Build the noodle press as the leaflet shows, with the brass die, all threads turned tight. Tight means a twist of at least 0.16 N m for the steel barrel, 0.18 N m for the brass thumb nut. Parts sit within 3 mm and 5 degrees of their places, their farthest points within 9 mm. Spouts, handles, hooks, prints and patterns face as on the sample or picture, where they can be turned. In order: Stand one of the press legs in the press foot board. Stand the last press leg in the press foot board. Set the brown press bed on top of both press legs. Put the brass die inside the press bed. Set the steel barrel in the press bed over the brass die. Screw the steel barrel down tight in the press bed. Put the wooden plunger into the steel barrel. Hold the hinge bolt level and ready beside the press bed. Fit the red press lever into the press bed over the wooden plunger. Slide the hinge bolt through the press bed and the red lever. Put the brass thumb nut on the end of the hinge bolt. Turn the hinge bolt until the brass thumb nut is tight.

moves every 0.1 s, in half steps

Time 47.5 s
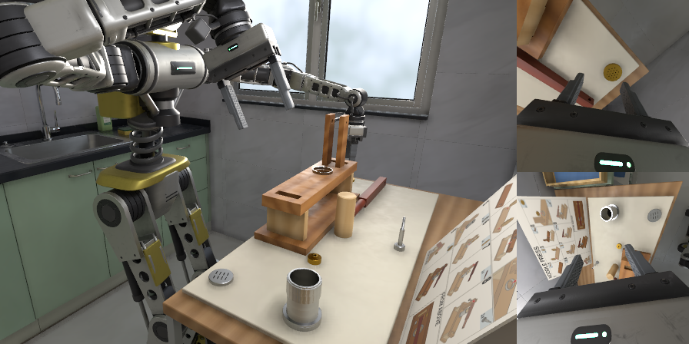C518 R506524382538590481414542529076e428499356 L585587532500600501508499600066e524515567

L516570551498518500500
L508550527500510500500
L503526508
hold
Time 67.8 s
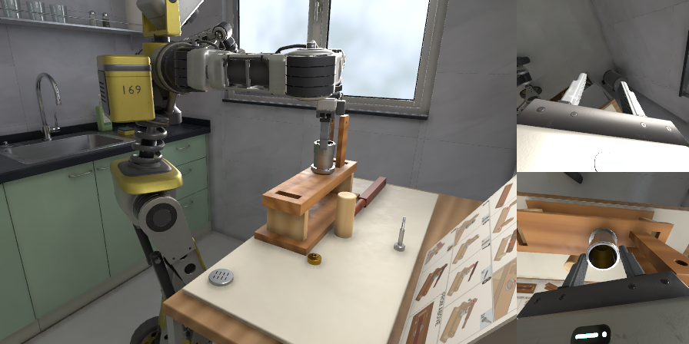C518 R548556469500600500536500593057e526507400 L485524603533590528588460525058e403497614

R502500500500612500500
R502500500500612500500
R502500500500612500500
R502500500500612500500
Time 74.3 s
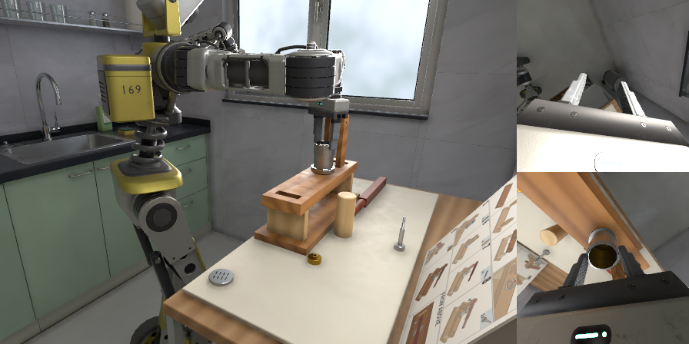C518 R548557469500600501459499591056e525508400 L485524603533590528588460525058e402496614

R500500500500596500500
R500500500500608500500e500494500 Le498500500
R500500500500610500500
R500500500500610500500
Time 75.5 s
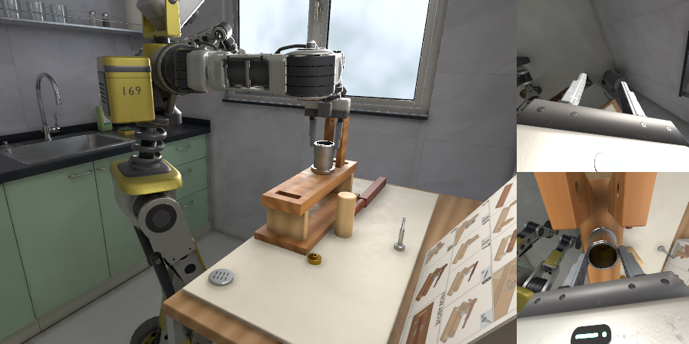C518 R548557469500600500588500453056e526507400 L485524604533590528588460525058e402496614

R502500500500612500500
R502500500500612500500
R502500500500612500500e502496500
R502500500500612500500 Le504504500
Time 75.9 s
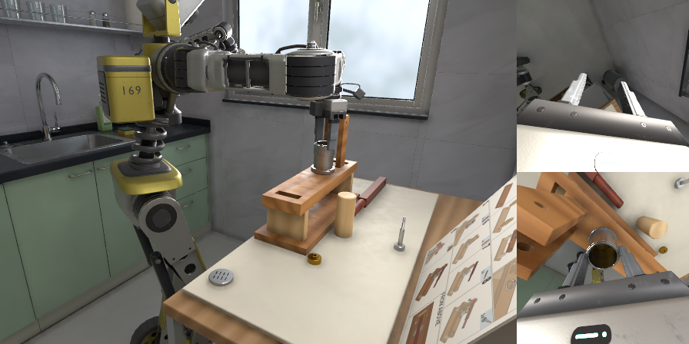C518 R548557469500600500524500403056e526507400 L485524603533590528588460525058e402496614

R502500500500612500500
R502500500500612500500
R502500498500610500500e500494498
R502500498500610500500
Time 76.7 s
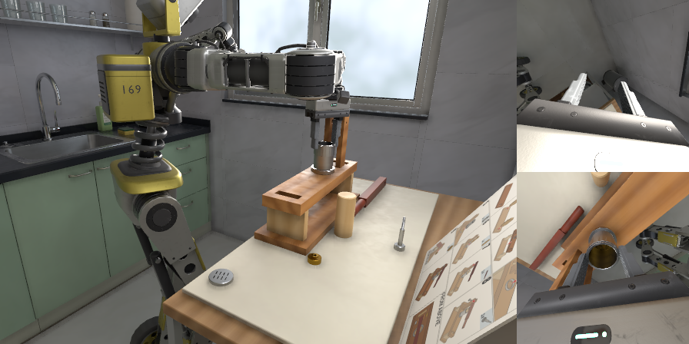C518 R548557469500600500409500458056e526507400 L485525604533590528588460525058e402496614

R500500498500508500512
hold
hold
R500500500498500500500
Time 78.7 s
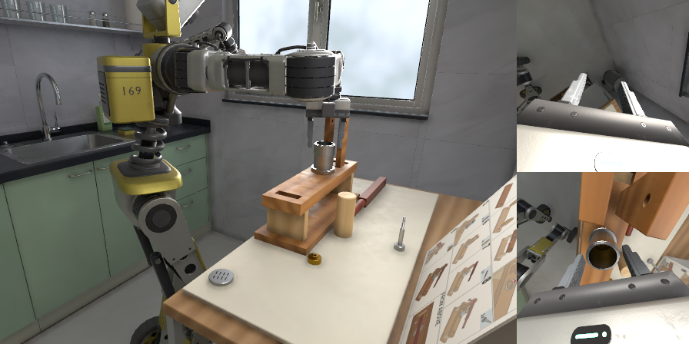C518 R548557469501600500600499498068e526508400 L485525604533590528588460525058e403497614

R500500500500388500500
R500500500500388500500
R500500500500390500500
R500500500500390500500
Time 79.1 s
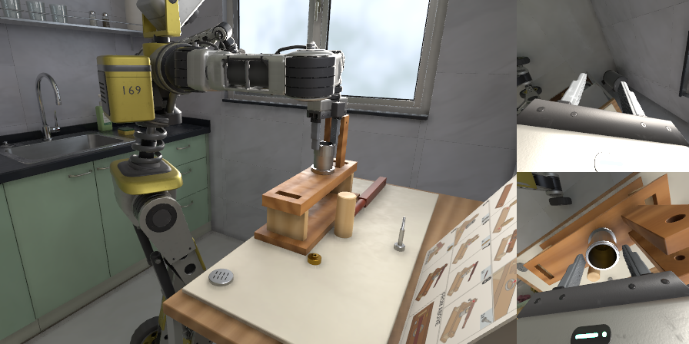C518 R548557469501600501569499573068e525508400 L485525603533590528588460525058e403497614

R500500500500388500500e500496498
R500500500500388500500
R500500500500390500500
R500500498498390500500
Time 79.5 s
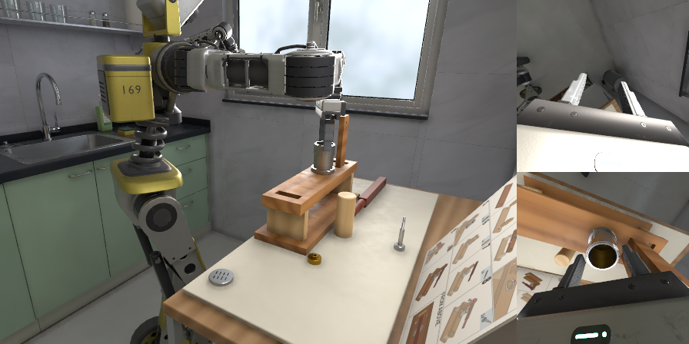C518 R548557469500600501492499600068e525507400 L485525603533590528588460525058e403497614

R500500498498394500500
R500500500500418500500
R500500502500446500500
R500500500500472500500
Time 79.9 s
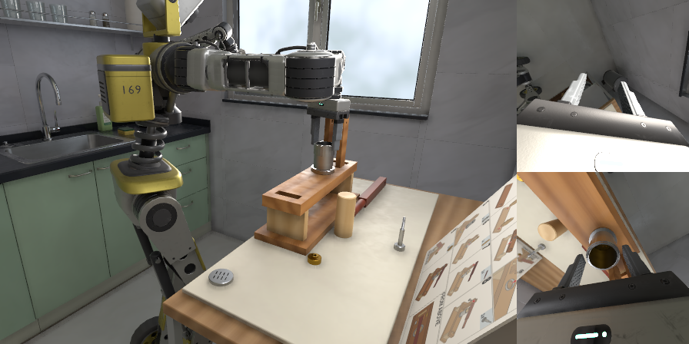C518 R548557469500600501442500581068e525508400 L485525603533590528588460525058e403497614

R500500500500490500460
R500500500500498500460
R500500500500500500460
R500500500500502500490
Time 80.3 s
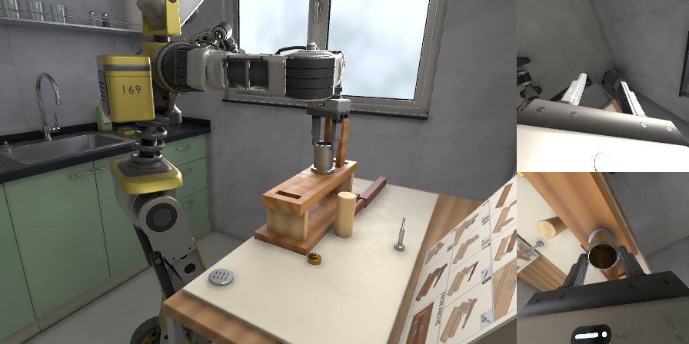C518 R548557469500600501440499580057e525508400 L485524604533590528588460525058e403497614

R500500500500502500490
R500500500500500500490
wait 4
R500500500500518500500e500492500 Le498500500
R500500500500542500500
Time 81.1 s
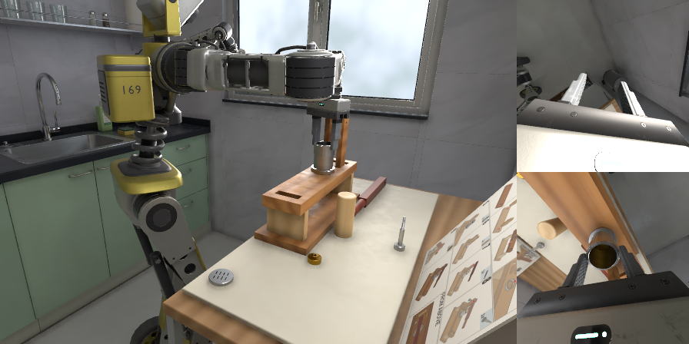C518 R548557469500600501444499583057e525507400 L485525603533590528588460525058e402497614

R500500500500572500500
R500500500500596500500
R500500500500608500500
R500500500500610500500
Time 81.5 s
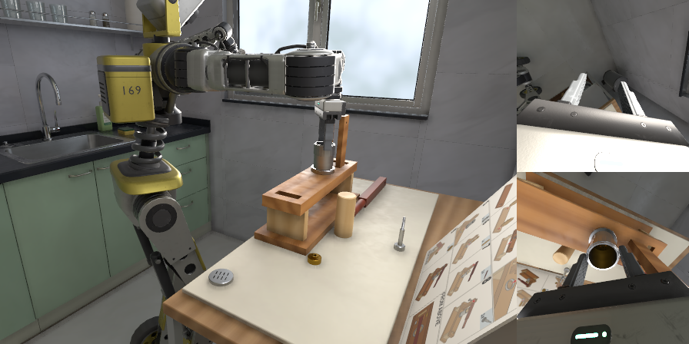C518 R548557469500600501507499600057e525507400 L485525604533590528588460525058e402497614

R502500500500610500500
R502500500500612500500e500494500 Le500502500
R502500500500612500500
R502500500500612500500
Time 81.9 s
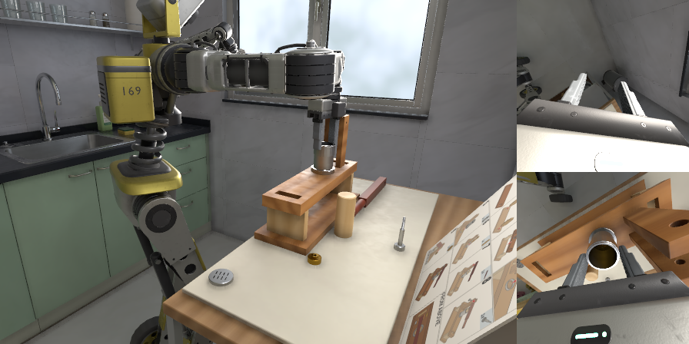C518 R548557469501600500579499562057e525507400 L485525604533590528588460525058e403497614

R500500500500612500500
R500500500500612500500
R500500500500610500500
R500500500500610500500
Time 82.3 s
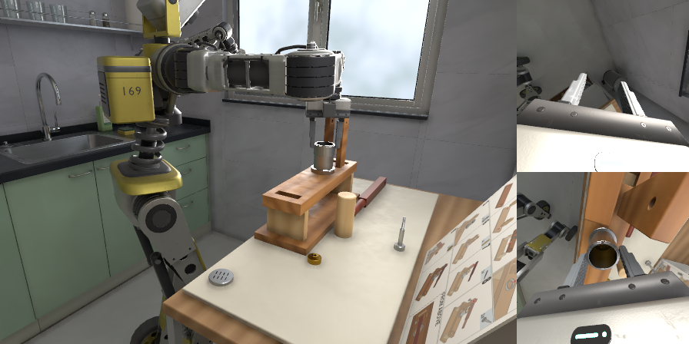C518 R548557469501600500599499483057e526507400 L485524604533590528588460525058e403497614

R500500500500612500500e502496500
R500500500500612500500
R500500500500612500500
R500500500500612500500
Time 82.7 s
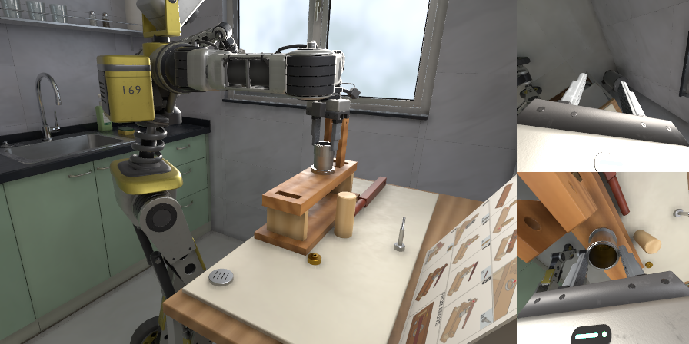C518 R548557469500600500553500415057e526507400 L485525603533590528588460525058e402497614

R500500500500610500500
R500500500500610500500e500494500 Le500502500
R500500500500612500500
R500500500500612500500
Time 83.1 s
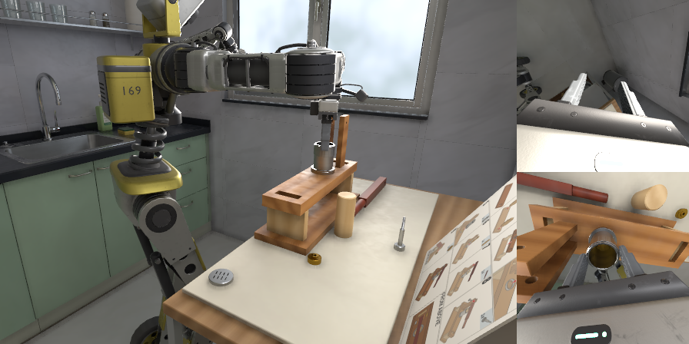C518 R548557469500600500472500404057e526507400 L485525604533590528588460525058e402497614

R500500500500610500500
R500500500500606500500
R500500500500582500500
R500500500500556500500
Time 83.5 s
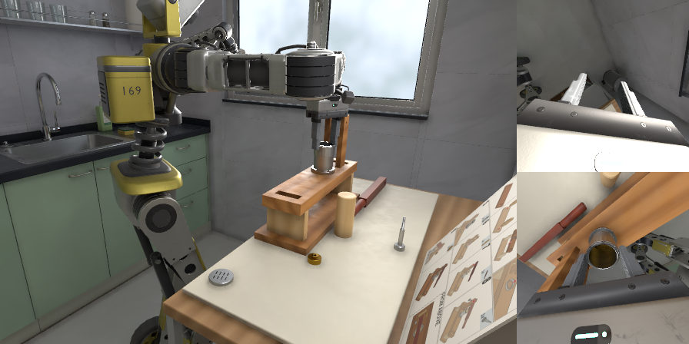C518 R548558469500600500415500448057e526507400 L485524604533590528588460525058e403497614

R500500500500528500500
R500500500500508500512
hold
hold
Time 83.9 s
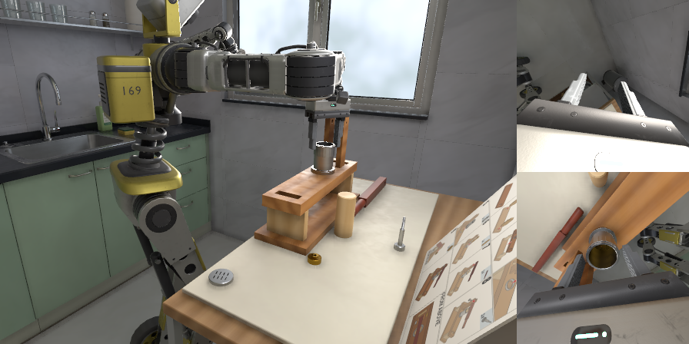C518 R548558469500600500409500459069e526507400 L485524603533590528588460525058e403497614

R500500500500500500500
R500500500500498500500
R500500500500482500500
R500500500500460500500
R500500500500430500500e502496500
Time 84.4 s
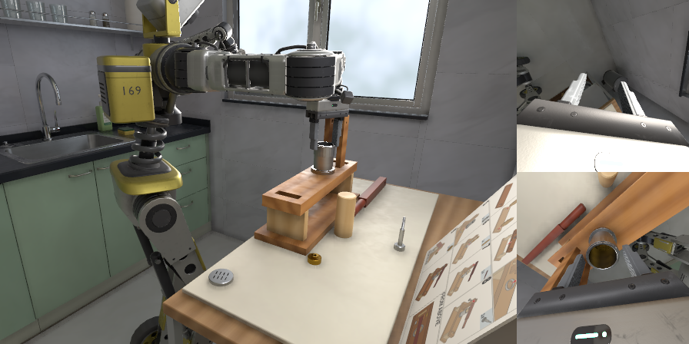C518 R548558469500600500420500440069e526507400 L485524603533590528588460525058e403497614

R500500500500404500500
R500500500500392500500
R500500500500388500500
R500500500500388500500
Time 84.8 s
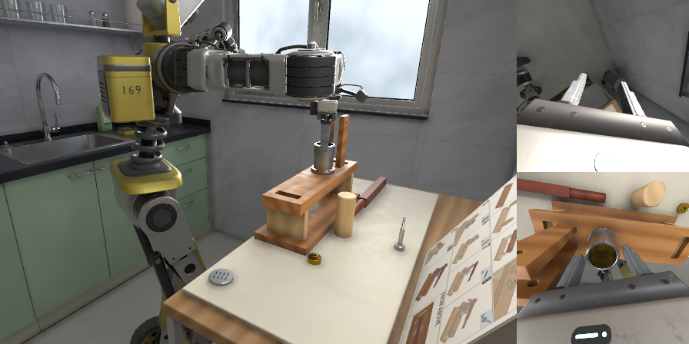C518 R548557469500600500488500401069e526507400 L485525603533590528588460525058e402497614

R500500500500390500500e500494500 Le498500500
R500500500500390500500
R502498500500388500500
R500500498500388500500
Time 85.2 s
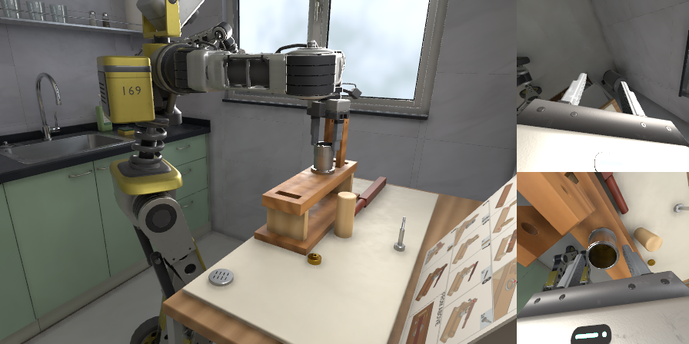C518 R548557469500600499565499424069e526507400 L485524604533590528588460525058e402496614

R500500500500388500500
R500500500500388500500
R500500500500388500500
R500500500500390500500e500498498
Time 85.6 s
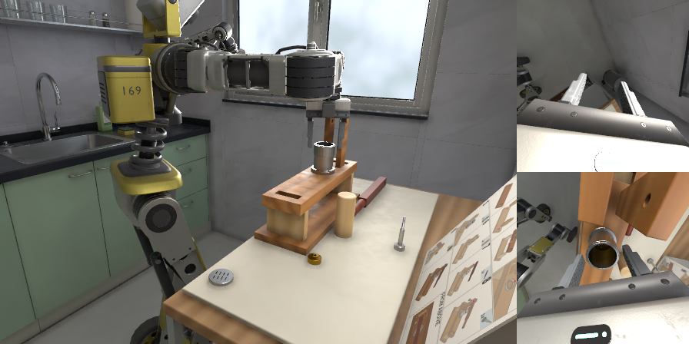C518 R548557469501600500600499498069e526508400 L485524604533590528588460525058e402496614

R500500500500390500500
R500500500500388500500
R500500500500388500500
R500500500500390500500
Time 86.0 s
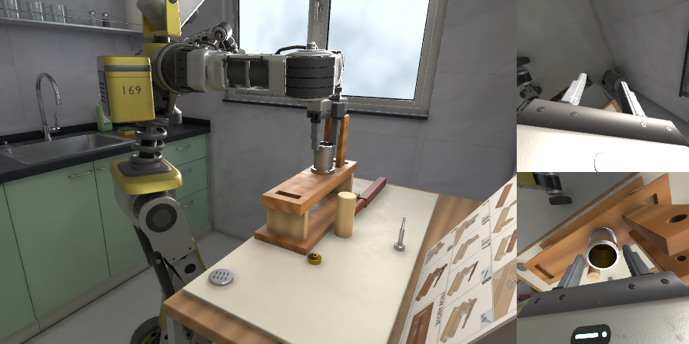C518 R548557469501600500568499573069e525508400 L485525603533590528588460525058e402496614

R500500500500390500500e500496498
R500500500500388502500
R500500500500388502500
R500500500500390500500
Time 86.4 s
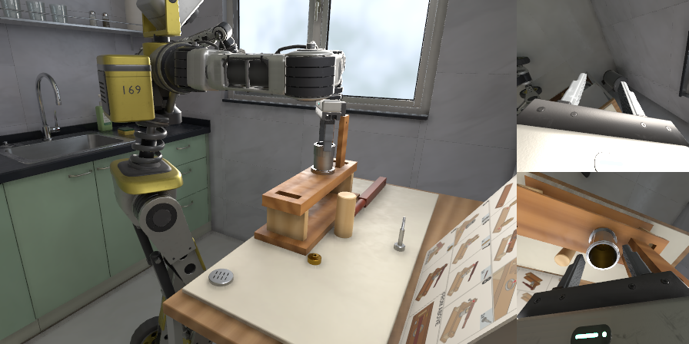C518 R548557469500600501492499600069e525507400 L485525603533590528588460525058e402496614

R500500500500396500500
R500500500500418500500
R500500500500444500500
R500500500500470500500
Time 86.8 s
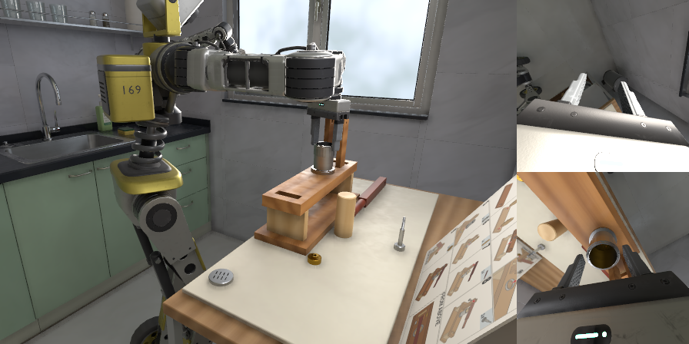C518 R548557469500600501441499581069e525508400 L485525604533590528588460525058e402496614

R500500500500490500460e500492500 Le498500500
R500500500500500500460 Le502504500
R500500500500502500460
R500500500500502500490
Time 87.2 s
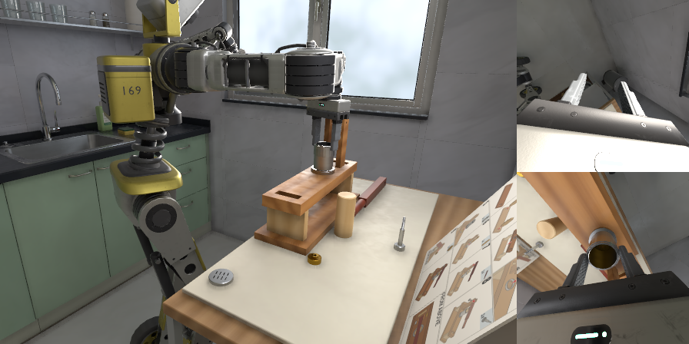C518 R548558469500600501440499580056e525507400 L485525604533590528588460525058e402497614

R500500500500500500490
R500500500500500500490
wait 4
R500500500500520500500
R500500500500542500500
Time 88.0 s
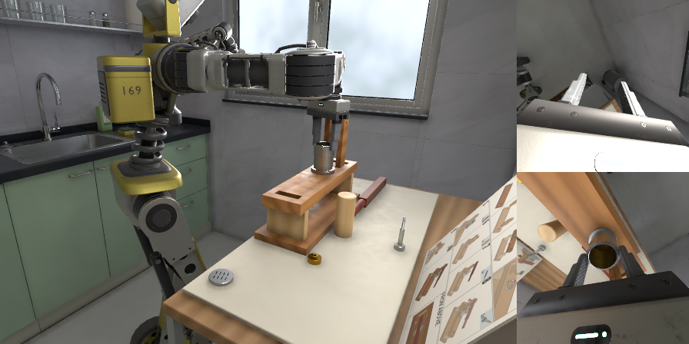C518 R548558469500600501449499586056e525507400 L485525603533590528588460525058e402497614

R500500500500570500500
R500500500500596500500
R500500500500608500500
R502500500500610500500
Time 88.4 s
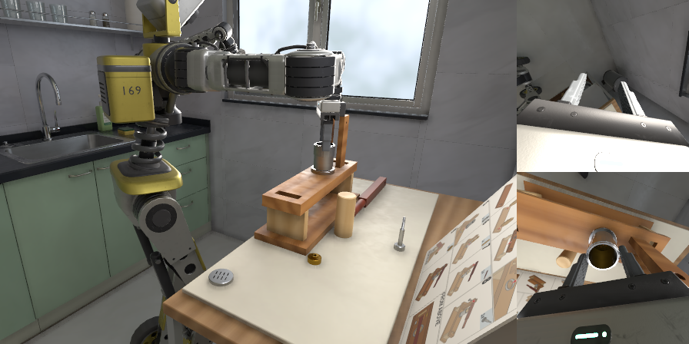C518 R548558469500600501517499598056e525507400 L485524603533590528588460525058e402497614

R502500500500610500500
R502500500500612500500e502496500
R502500500500612500500
R500500500500612500500
